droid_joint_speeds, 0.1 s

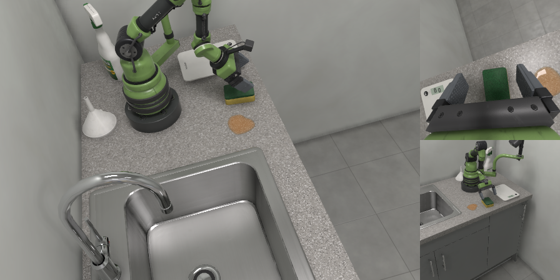R joints -33 47 142 154 55 -4, 241 187 1004, 43 45 -78, 58 -80 -14, 94. Camera 791 -640 1828, -45 50 -74, 83 53 -15

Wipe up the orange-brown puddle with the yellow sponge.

[-0.11, 0.05, 0.11, 0.29, 0.04, -0.28, 0.00]
